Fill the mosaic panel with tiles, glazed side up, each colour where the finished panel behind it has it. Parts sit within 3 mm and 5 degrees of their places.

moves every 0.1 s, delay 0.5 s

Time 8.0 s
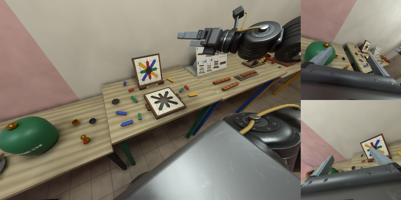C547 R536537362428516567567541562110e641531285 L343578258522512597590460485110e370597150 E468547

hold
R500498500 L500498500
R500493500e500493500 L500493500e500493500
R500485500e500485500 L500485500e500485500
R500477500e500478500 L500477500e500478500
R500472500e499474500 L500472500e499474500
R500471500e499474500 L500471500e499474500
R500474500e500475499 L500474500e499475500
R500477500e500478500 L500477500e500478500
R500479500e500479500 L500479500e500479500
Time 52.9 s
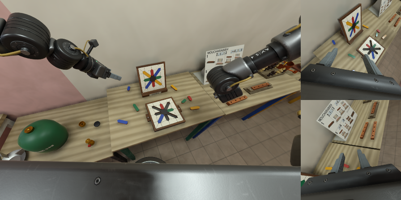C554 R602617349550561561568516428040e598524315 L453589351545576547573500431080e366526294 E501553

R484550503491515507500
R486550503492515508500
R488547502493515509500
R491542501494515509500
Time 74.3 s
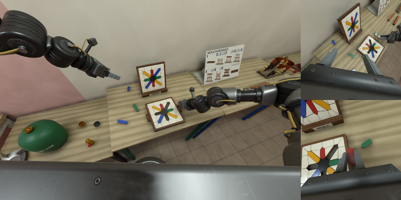C554 R552656349482578559596500529022e624571303 L453589351545577546572500431080e366526294 E501553

R478514481
R488512490
R497509496
hold
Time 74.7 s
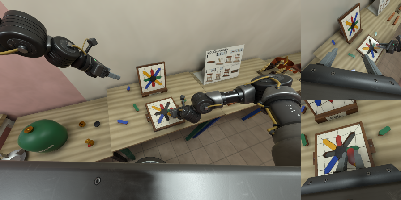C554 R537658336481579559595501530022e613575310 L453588351545577546572500431080e366526294 E501553

hold
hold
hold
R499500500
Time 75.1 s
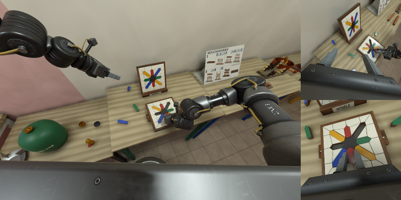C554 R530663330481579559595501530022e600581315 L453589351545577546572500431080e367526294 E501553

R499503501
R499505501
R500505500
R500504500
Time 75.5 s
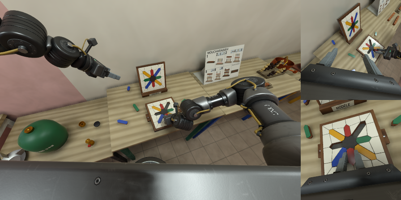C554 R530663329481579559595501530022e600582315 L453588351545577546572500431080e366526294 E501553

R500504500
R500504500
R500504500
R500503500500500500510
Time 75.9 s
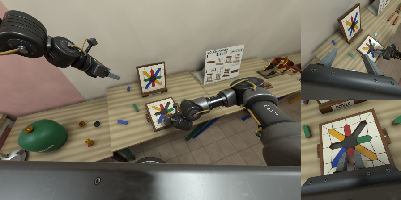C554 R529664330481579558595501530022e600582314 L453588351545577546572500431080e366526294 E501553

hold
hold
hold
hold
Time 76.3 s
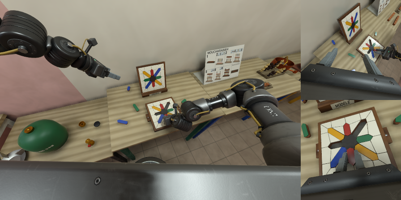C554 R529666330481579559595501530022e601583314 L453588351545577546572500431080e366526294 E501553

hold
R497495499500496500500
R492489499500492500500
R478484497500487500500
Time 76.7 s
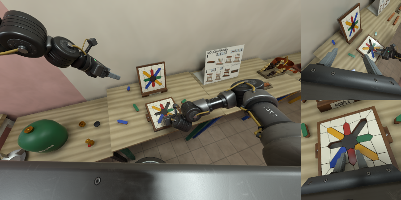C554 R529667330481579558595501530032e601584313 L453588351545577546572500431080e366526294 E501553

R463483495500484500507
R448486494501481500500e468491515
R442489494501481500500e462493515
R439493493500481500500e459497513
R438495493500481501500e459499510
R439499493500481501500
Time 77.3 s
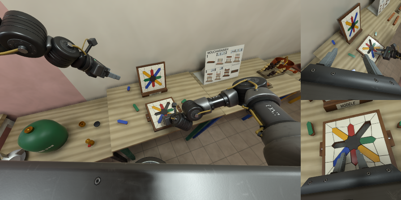C554 R526663329476579557592500539032e601581314 L453588351545577546572500431080e366526294 E501553

R439500494500481501500
R439502493500481500500
R439503493501481500500
R439506493501481501500e456503499
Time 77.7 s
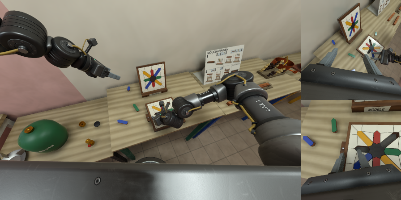C554 R502659327461579548578500563039e583579321 L453589351545577546572500431080e367526294 E501553

R441508494500482501500
R447511495500481501500
R455513496500481500500
R469512498500484500500
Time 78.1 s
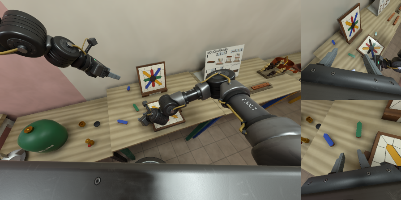C554 R478659324450578537560500580039e567579322 L453588351544577546572500431080e366526294 E501553

R482510500500487501500
R493506500
R498503500
R500500499500499500500
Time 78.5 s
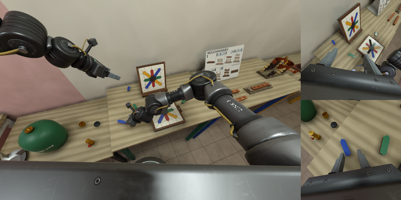C554 R457663322442578524538500593039e552581321 L453589351545577546572500431080e367526294 E501553

hold
hold
hold
R498505501
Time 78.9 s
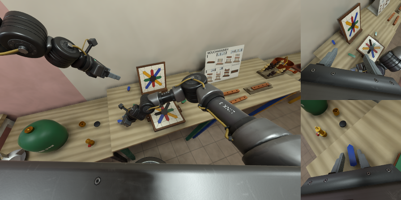C554 R450666322439578515524500597039e548583320 L453589351545577546572500431080e367526294 E501553

R496510501
R495514500
R496512500
R498507500
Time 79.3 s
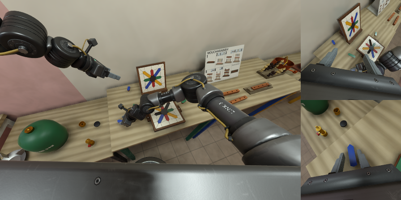C554 R450666322439578514523500597039e548582320 L453589351545577546572500431080e367526294 E501553

hold
hold
R501500500500500500474
hold
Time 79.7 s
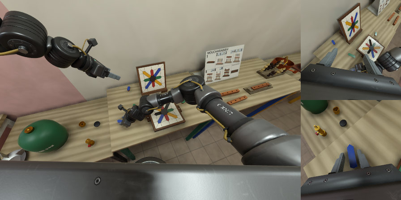C554 R448670322439578514523500597039e546585319 L453589351545577546572500431080e366526294 E501553

hold
R500500500
hold
hold
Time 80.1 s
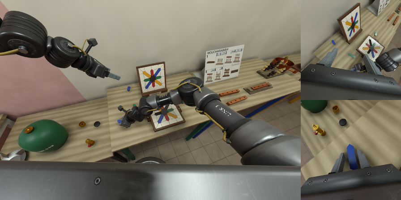C554 R448671322439578515523500597039e545586318 L453589351545577546572500431080e366526294 E501553

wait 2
R501496500500501500500
R503490501500502500500
R509482504500508500500
R518478507500515500500
R528477511500520500500
R533480513500521500500
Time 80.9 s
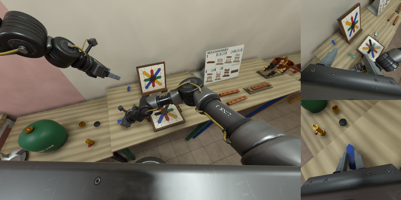C554 R448671322439578515523500597022e546586318 L453589351545577546572500431080e366526294 E501553

R537485514500522500500e522493505
R538488515500522500500e520493504
R539491516500522500500
R539492516500522500500
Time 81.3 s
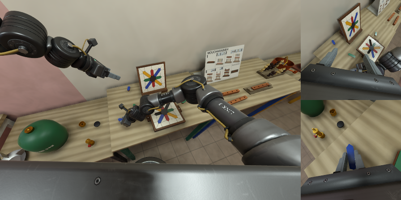C554 R453665324441578522536500593022e551582321 L453589351545577546572499431080e367526294 E501553

R540494515500521499500
R540495515500521499500
R540496516500522500500
R540498516500522500500
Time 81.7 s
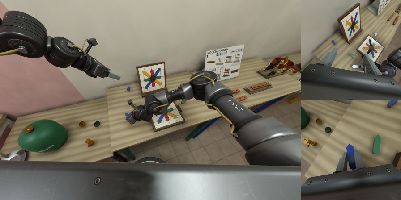C554 R465659329448578536558500581022e558580322 L453589351545577546572500431080e366526294 E501553

R540499516500522499500
R540499515500522499500
R540500515500522499500e499497502
R540501516500522500500e495486504
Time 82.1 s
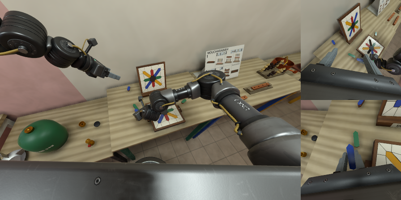C554 R482656335463578551581500559022e566580322 L453589351545577546572500431080e366526294 E501553

R540503516500522499500e489479506
R540503516500522499500e488475507
R540504515500522499500e487475506
R541504516500522499500e490475506
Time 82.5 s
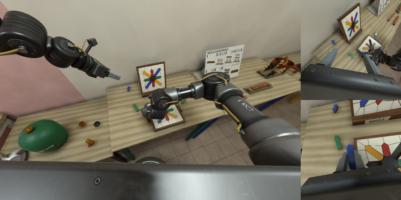C554 R495656341476578558593500537022e568581322 L453589351545577546572500431080e366526294 E501553

R540506515499522500500e491477504
R539507515499522500500e490481502
R535510513500522500500e488489501
R529511511500521500500e490500499
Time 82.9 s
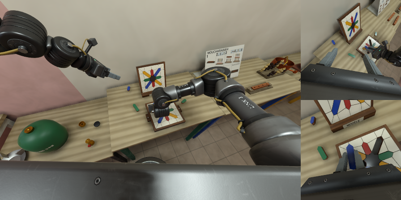C554 R510656346494577563600501509022e566575324 L453588351545577546572500431080e366526294 E501553

R520510507500519500500e491506499
R511509504500515500500e486506498
R504506501500509500500
hold
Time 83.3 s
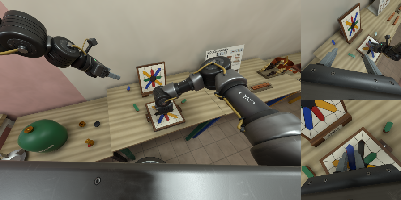C554 R526658352512578562598501480022e563566325 L453588351545577546572500431080e366526294 E501553

hold
hold
hold
R499502500
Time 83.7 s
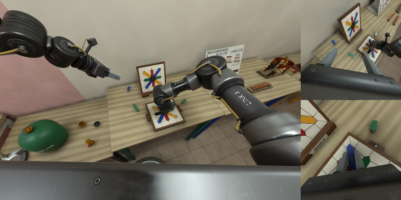C554 R534662356527578557590501456022e559567325 L453588351545577546572500431080e366526294 E501553

R499504501
R499505501
R500505501
R500505500
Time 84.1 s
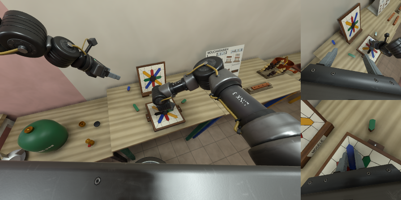C554 R535663356529578556589501454022e558567325 L453588351545577546572500431080e366526294 E501553

R500505500
R500504499499500500500
R500504500499500500510
hold
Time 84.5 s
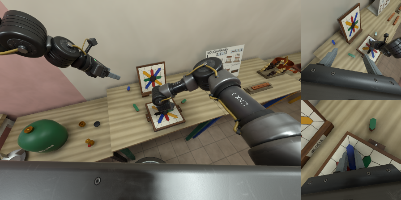C554 R535664356529578556589500454022e558568325 L453588351545577546572500431080e367526294 E501553

hold
hold
hold
hold
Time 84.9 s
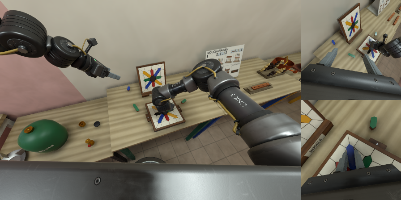C554 R534666356529578556589500454022e557570324 L453588351545577546572500431080e366526294 E501553

R502495500498502501500
R505489501495504502500
R516483505492507505500
R529481509489510507507
R542486513488511508500
R548493516488511509500
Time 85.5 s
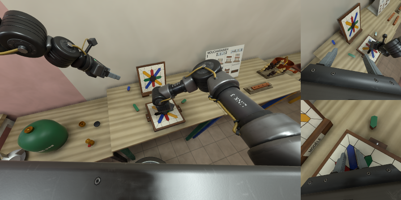C554 R534667356529578555589500454032e557570324 L453588351545577546572500431080e366526294 E501553

R552502517488511509500
R549507517489511510500e544496492
R545513515489511510500e534503492
R537515512490510510500e527508492
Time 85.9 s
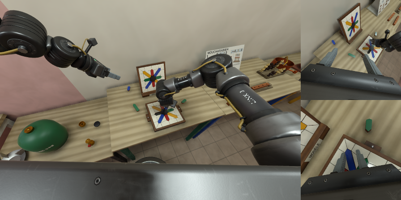C554 R540661358529584545584500446032e567564325 L453588351545577546572499431080e367526294 E501553

R525516507491509509500
R513513505493507507500
R504507502496505505500
hold
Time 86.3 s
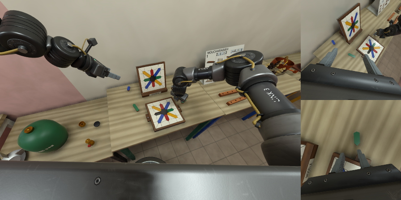C554 R558661364524593527575500434039e586561323 L453588351545577546572500431080e366526294 E501553

hold
hold
hold
R501506501500499499500
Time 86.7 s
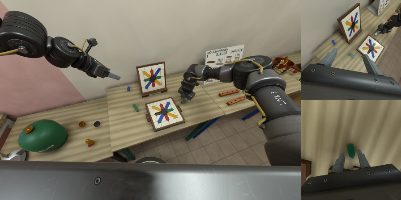C554 R569667367514598512566500425039e593565321 L453589351545577546572500431080e366526294 E501553

R501511501
R501514501
R501512501
R500507500
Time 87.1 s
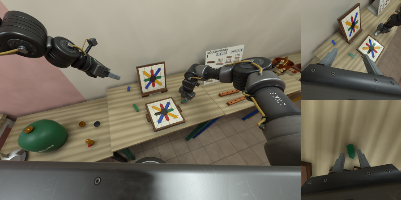C554 R569667367513599512565501424039e594565321 L453589351545577546572500431080e366526294 E501553

hold
hold
R500500500500500500474
hold
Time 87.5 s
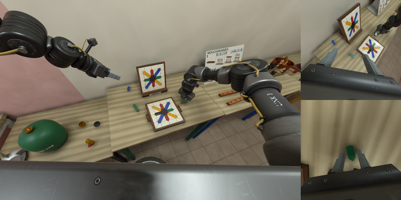C554 R570671368513598512566500425039e592567321 L453589351545577546572500431080e366526294 E501553

hold
hold
hold
hold
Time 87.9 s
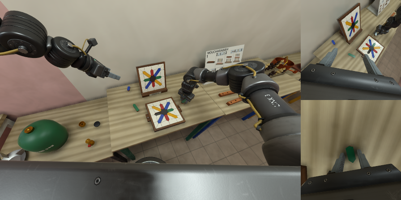C554 R570673368513598512566500425039e592569321 L453589351545577546572500431080e366526294 E501553

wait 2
R499493499
R497486498500501500500
R486476493500503500500
R475470485500506500500
R461470478500509500500
R453476473499510500500
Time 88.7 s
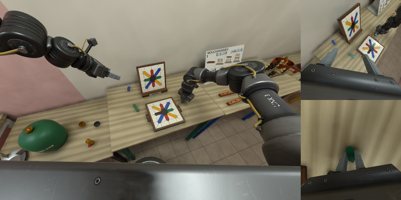C554 R570673368513598512566500425022e592569321 L453589351545577546572500431080e366526294 E501553

R448485471499509500500e471493508
R447490470499509500500e465492508
R446494469500509500500e458491508
R446498469500510500500e454491506
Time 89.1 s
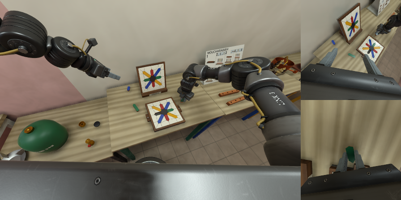C554 R565665365514598511563500422022e592564321 L453589351545577546572500431080e366526294 E501553

R446502469500510500500e451496504
R448506470499510500500e450504502
R453510473499509500500
R459515477500509500500e461512496
